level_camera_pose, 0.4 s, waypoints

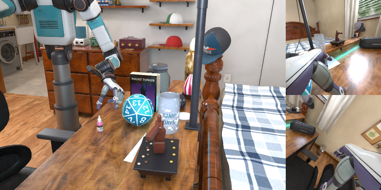R -597 45 794, 0 100 0, -25 0 -97, 93, tips 15 -10 122, 21 103 119, 4 105 123, -13 105 119, -28 101 98. L -146 384 906, -22 78 -59, -78 22 59, 59, tips 15 6 122, 15 -101 119, 6 -36 87, -8 -31 78, -18 -33 70. Camera 515, 0 34 94, 100 0 0
R351511448500600500475500403093t500500500i500500500m500500500r500500500l500500500 L464596477478578441422522559059t500500500i500500500m500500500r500500500l500500500

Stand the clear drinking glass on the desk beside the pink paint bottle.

L472592470503590457444537574065t500504500i500498499m500500499
